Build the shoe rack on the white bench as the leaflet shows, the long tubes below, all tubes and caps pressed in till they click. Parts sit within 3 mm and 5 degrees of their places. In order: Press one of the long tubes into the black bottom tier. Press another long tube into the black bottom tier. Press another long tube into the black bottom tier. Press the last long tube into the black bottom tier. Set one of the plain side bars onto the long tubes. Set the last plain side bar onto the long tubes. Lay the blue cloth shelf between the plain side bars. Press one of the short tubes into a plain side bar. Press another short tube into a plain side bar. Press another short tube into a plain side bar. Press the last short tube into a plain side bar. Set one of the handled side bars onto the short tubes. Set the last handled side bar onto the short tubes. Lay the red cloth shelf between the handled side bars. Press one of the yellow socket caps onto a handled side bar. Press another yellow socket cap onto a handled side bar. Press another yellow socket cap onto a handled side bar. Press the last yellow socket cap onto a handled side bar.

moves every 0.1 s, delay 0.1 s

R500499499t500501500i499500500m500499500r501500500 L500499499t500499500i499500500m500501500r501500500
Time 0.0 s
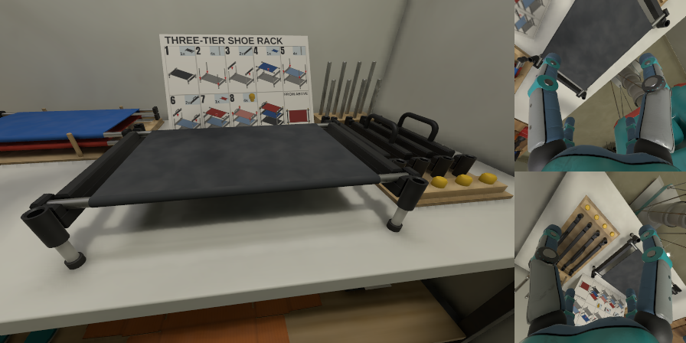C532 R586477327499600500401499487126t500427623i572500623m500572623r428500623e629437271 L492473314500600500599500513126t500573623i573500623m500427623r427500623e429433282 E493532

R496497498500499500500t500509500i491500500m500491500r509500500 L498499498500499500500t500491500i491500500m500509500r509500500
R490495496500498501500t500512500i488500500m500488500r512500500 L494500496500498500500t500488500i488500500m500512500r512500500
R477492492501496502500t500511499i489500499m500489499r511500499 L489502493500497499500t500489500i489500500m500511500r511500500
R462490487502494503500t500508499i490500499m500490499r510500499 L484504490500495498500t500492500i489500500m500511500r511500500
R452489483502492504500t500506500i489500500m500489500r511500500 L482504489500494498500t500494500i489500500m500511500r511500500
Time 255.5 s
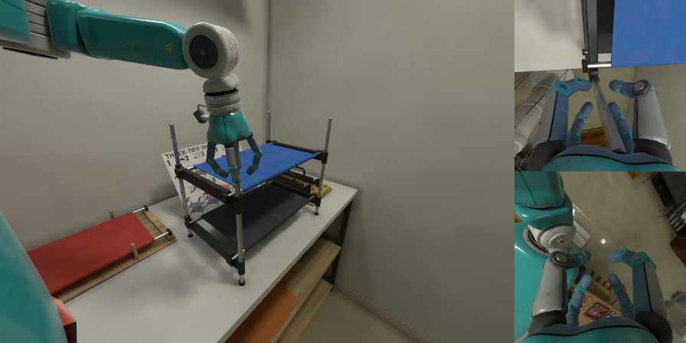C523 R532435148514598487432500427040t500473623i527500623m500527623r473500623e590409165 L492540346511598515495486599040t500527623i527500623m500474623r473500623e414476342 E543523

L500464500
L500463499e498480498
L500468499e499482498
L500477500e500491499
L500488500
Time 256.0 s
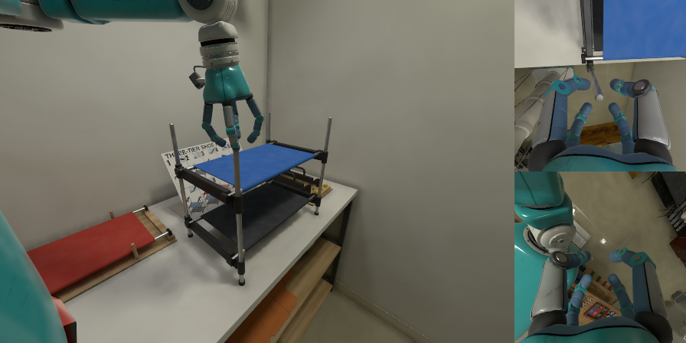C523 R532435148514598487432500427040t500473623i527500623m500527623r473500623e590409165 L492523346511598515495485599041t500528623i528500623m500473623r472500623e413469341 E543523

hold
hold
hold
hold
Le502491499
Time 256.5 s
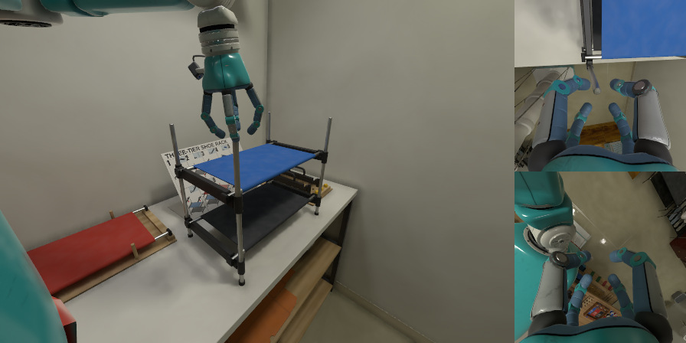C523 R532435148514598487432500427040t500473623i527500623m500527623r473500623e590409165 L492520346511598515495486599041t500528623i528500623m500473623r472500623e413468341 E543523

Le502484498
Le501482497
Le502484497
Le502484497
Le502485497
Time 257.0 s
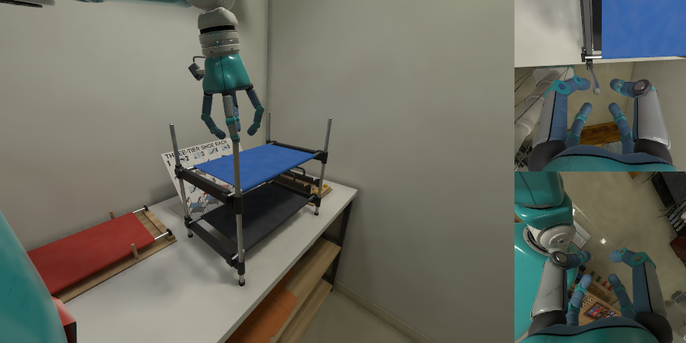C523 R532435148514598487432500427040t500473623i527500623m500527623r473500623e590409165 L492521346511598515495486599041t500528623i528500623m500473623r472500623e414459340 E543523

Le502486497
Le503486497
Le503486497
Le504487497
Le504485496
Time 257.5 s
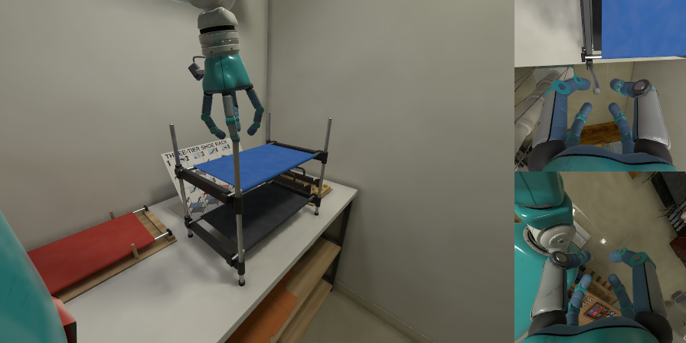C523 R532435148514598487432500427040t500473623i527500623m500527623r473500623e590409165 L492521346511598515494486599041t500528623i528500623m500473623r472500623e415453339 E543523

Le504486496
hold
hold
hold
L499488500500504501500
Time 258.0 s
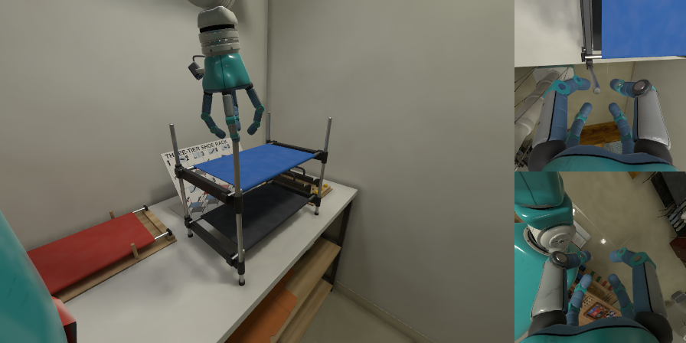C523 R532435148514598487432500427040t500473623i527500623m500527623r473500623e590409165 L492520346511598515494486599041t500528623i528500623m500473623r472500623e416447337 E543523

L498476500499508501500
L494463501499512500500
L488458502498514500500
L480467502497514500500
L473483504497512499500
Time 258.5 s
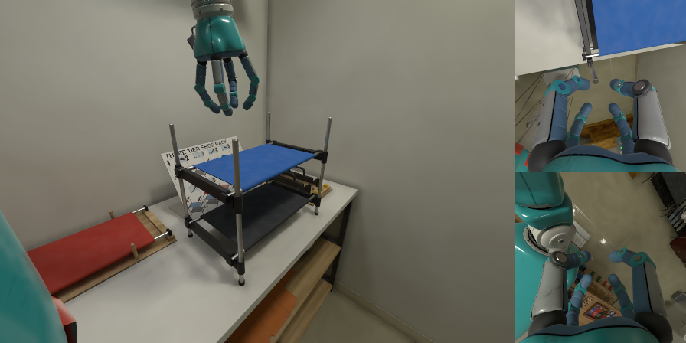C523 R532435148514598487432500427040t500473623i527500623m500527623r473500623e590409165 L488505346513599510514488598041t500528623i528500623m500473623r472500623e408446332 E543523

L466503506496513499500
L461519506496515498500
L461530506496517498500
L464535505497517498500
L467538505498517498500
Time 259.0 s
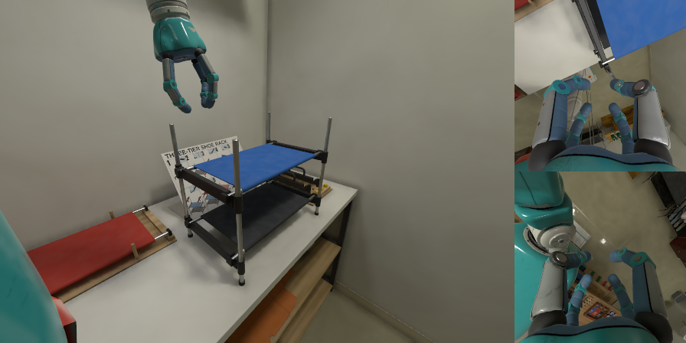C523 R532435148514598487432500427040t500473623i527500623m500527623r473500623e590409165 L471511349518598500537494593041t500528623i528500623m500473623r472500623e394452324 E543523

L470538505498517499500
L475533504498514499500
L481526503499511499500
L489514502500506499500
hold
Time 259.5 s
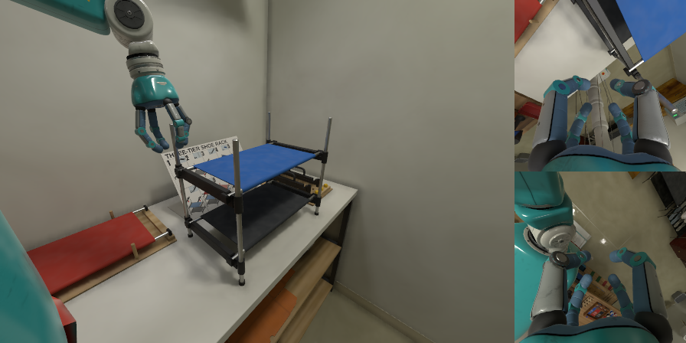C523 R532435148514598487432500427040t500473623i527500623m500527623r473500623e590409165 L456530351519598490561496579041t500528623i528500623m500473623r472500623e388455319 E543523

hold
hold
hold
hold
B502500500
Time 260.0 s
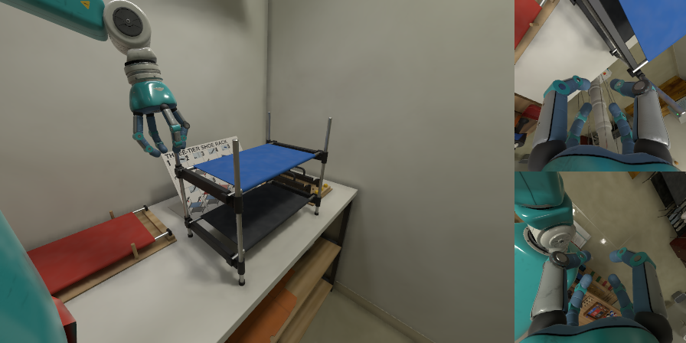C523 R532435148514598487432500427040t500473623i527500623m500527623r473500623e590409165 L455531351520598491562495579041t500528623i528500623m500473623r472500623e388455319 E543523

B507500500
B513500500
B520500500
B528500500
B535500500
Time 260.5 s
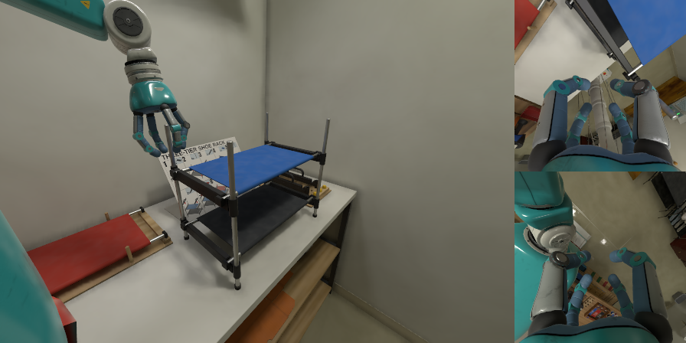C523 R532435148514598487432500427040t500473623i527500623m500527623r473500623e591409166 L456530351520598491562495579041t500528623i528500623m500473623r472500623e388455319 E543523

B541500500
B547500500
B553500500
B558500500
B561500500
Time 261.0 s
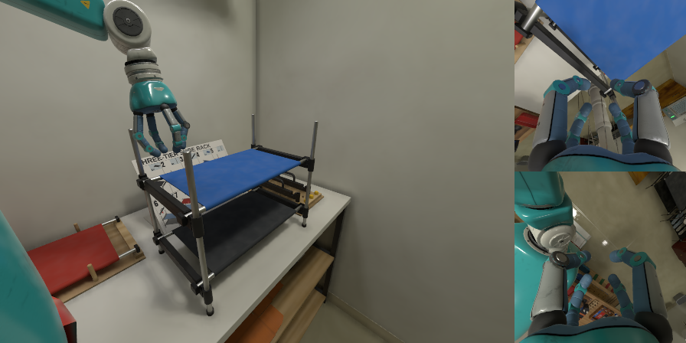C523 R532435148514598487432500427040t500473623i527500623m500527623r473500623e593409168 L456530351520598491562495579041t500528623i528500623m500473623r472500623e390455321 E543523

B565500500
B568500500
B570500500
B571500500
B571500500
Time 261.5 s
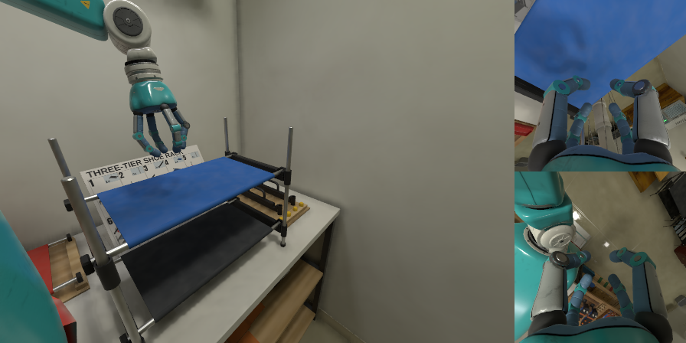C523 R532435148514598487432500427040t500473623i527500623m500527623r473500623e590409165 L456531351520598491562495579041t500528623i528500623m500473623r472500623e388455319 E543523

B571500500
B570500500
B568500500
B565500500
B562500500
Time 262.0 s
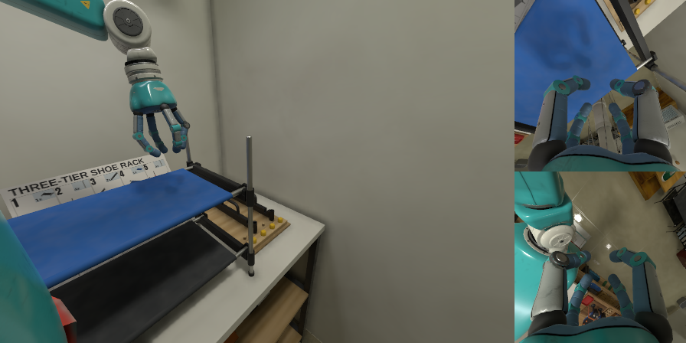C523 R532435148514598487432500427040t500473623i527500623m500527623r473500623e590409165 L456531351520598491562495579041t500528623i528500623m500473623r472500623e388455319 E543523

B559500500
B553500500
B548500500
B542500500
B536500500
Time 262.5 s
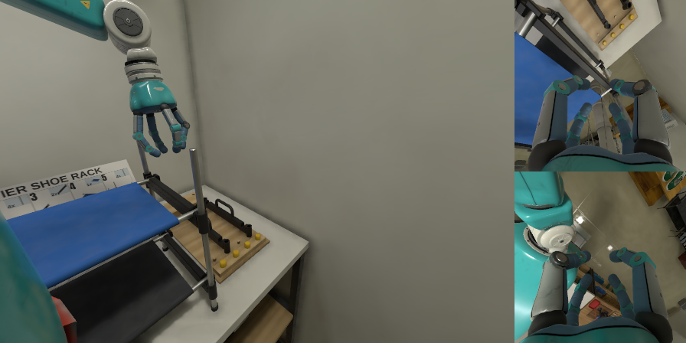C523 R532435148514598487432500427040t500473623i527500623m500527623r473500623e591409166 L456531351519598490562495579041t500528623i528500623m500473623r472500623e389455320 E543523

B529500500
B522500500
B516500500
B508500500
hold
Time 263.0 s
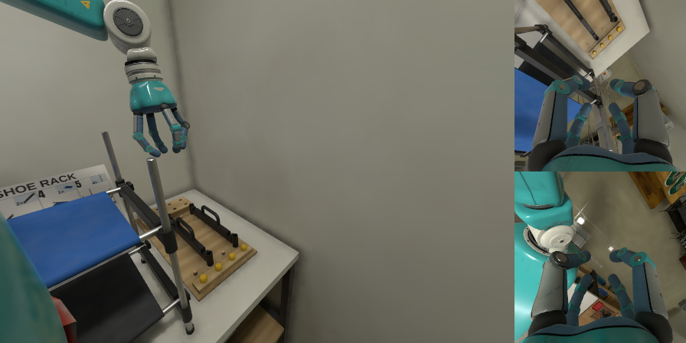C523 R532435148514598487432500427040t500473623i527500623m500527623r473500623e590409165 L456531351519598490562495579041t500528623i528500623m500473623r472500623e387455319 E543523

hold
hold
hold
hold
hold
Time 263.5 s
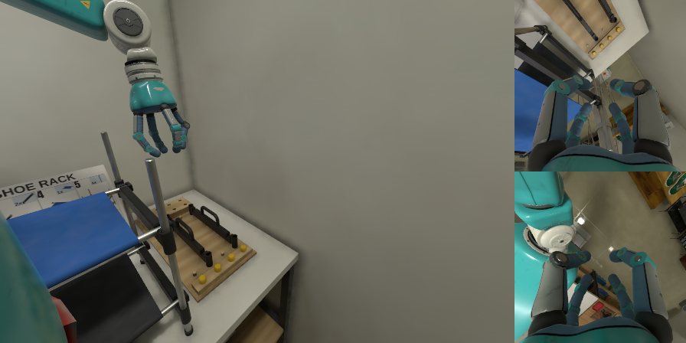C523 R532435148514598487432500427040t500473623i527500623m500527623r473500623e590409165 L456531351520598491562495579041t500528623i528500623m500473623r472500623e388455319 E543523

hold
hold
hold
hold
L498499502500501500500
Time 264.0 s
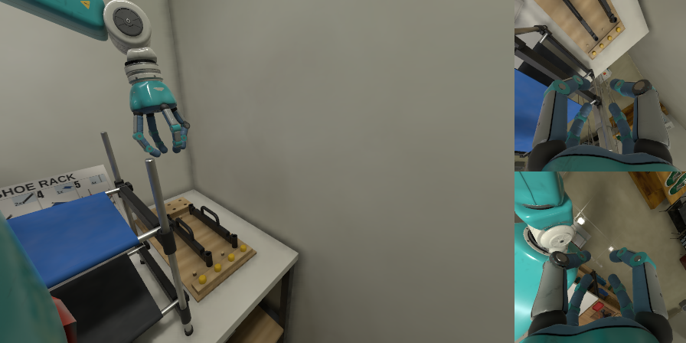C523 R532435148514598487432500427040t500473623i527500623m500527623r473500623e590409165 L456531351520598491562495579041t500528623i528500623m500473623r472500623e388455319 E543523

L494501506501503500500
L486510518502507500500
L477521529503512499500
L474528534504514499500
L474530534505514500500
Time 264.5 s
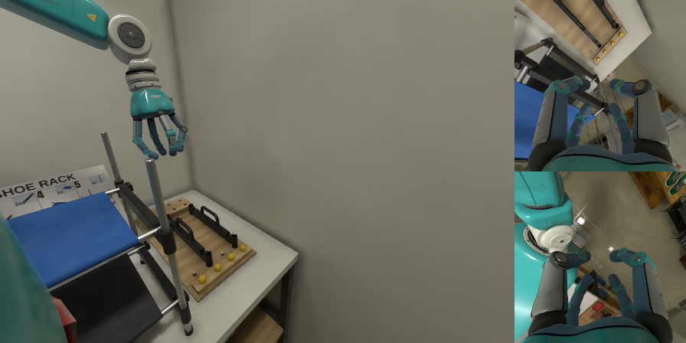C523 R532435148514598487432500427040t500473623i527500623m500527623r473500623e590409165 L448537361519598491571492570041t500528623i528500623m500473623r472500623e390455322 E543523

L475532532505514500500
L477533531506515500500
L478534531506515500500
L479536530506514501500
L481538529506514502500
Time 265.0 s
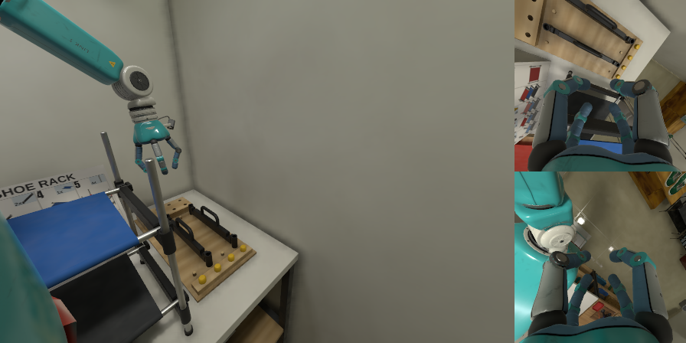C523 R532435148514598487432500427040t500473623i527500623m500527623r473500623e590409165 L436556379518598496587486547041t500528623i528500623m500473623r472500623e399461331 E543523

L485540526505514502500e525524522
L495539517504513503500e527524521
L505538507503513505500e525524517
L516539497502513507500
L523541490501514509500
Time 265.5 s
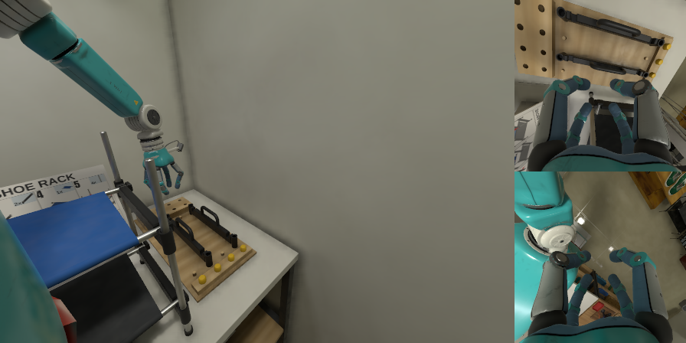C523 R532435148514598487432500427040t500473623i527500623m500527623r473500623e590409165 L432575388512599499596489525041t500528623i528500623m500473623r472500623e410471340 E543523

L521537489501512508500
L515531491501510505500
L508523494501506502500
L502515497501503501500
L500507499
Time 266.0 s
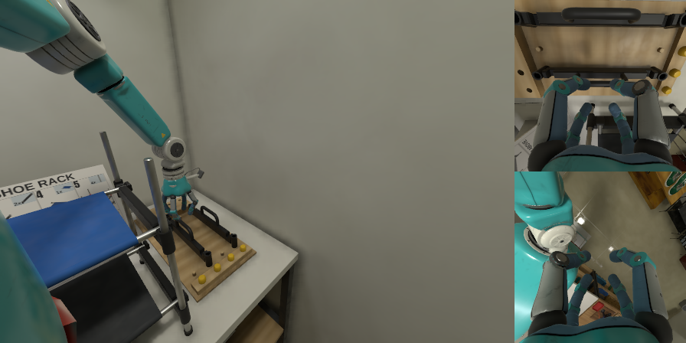C523 R532435148514598487432500427040t500473623i527500623m500527623r473500623e590409165 L441594384500600499600500506041t500528623i528500623m500473623r472500623e423483345 E543523

L500502500
hold
hold
hold
L499504499
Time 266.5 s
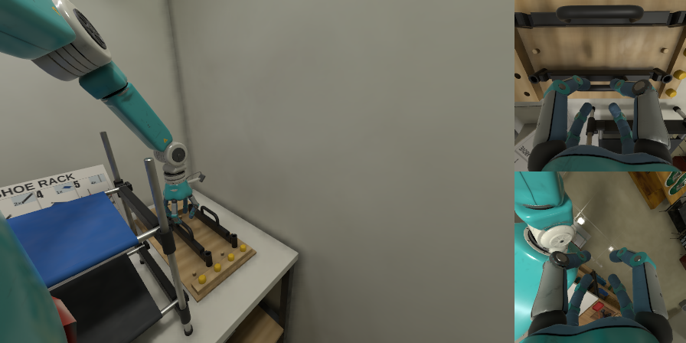C523 R532435148514598487432500427040t500473623i527500623m500527623r473500623e590409165 L441597384500600500600500504041t500528623i528500623m500473623r472500623e424484345 E543523

L498512498
L498524498
L499532499
L499531499
L500524499
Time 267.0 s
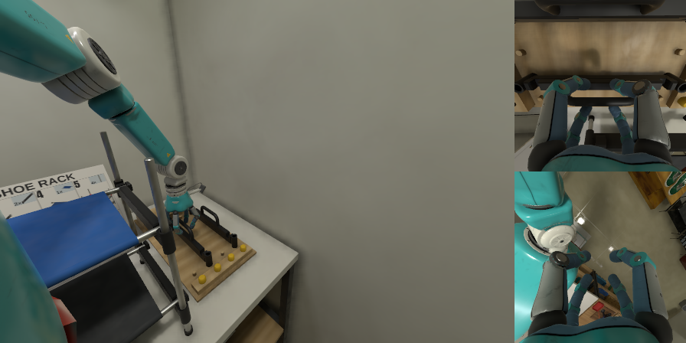C523 R532435148514598487432500427040t500473623i527500623m500527623r473500623e590409165 L440610383500600500600500504041t500528623i528500623m500473623r472500623e427497344 E543523

L500516499
L500509500
L499503500
hold
hold
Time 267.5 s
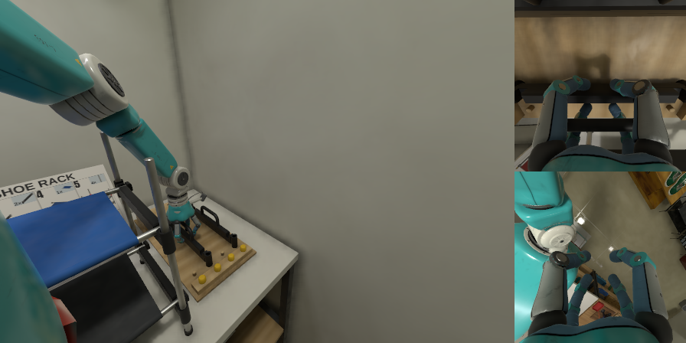C523 R532435148514598487432500427040t500473623i527500623m500527623r473500623e590409165 L440615383500600500600500504041t500528623i528500623m500473623r472500623e428503343 E543523

Lt500496500i497500500m500504500r503500500
Lt500489500i489500500m500511500r511500500
Lt500489496i485500495m500516494r515500495
Lt500498500i499500500m500502500r502500500
Lt500497499i497500499m500504499r503500499
Lt500481490i475500486m500526485r524500486
